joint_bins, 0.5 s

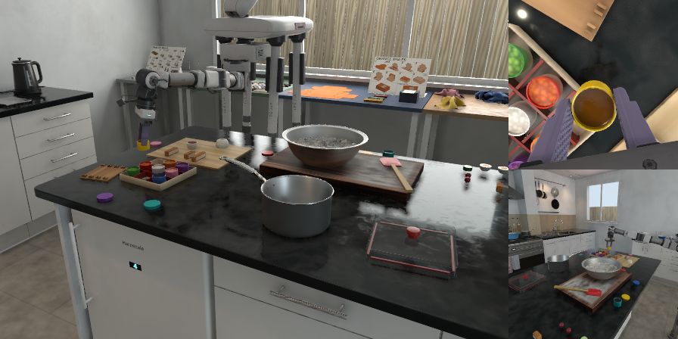R joints -22 100 93 34 78 87 22, 970 33 104, 14 -10 -98, -57 -82 0, 40. Torso joints 654. Base. Camera 2071 1108 557, -82 -45 -36, -48 88 0

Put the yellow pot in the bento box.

129 128 128 127 128 128 128 83 128 135 175 128
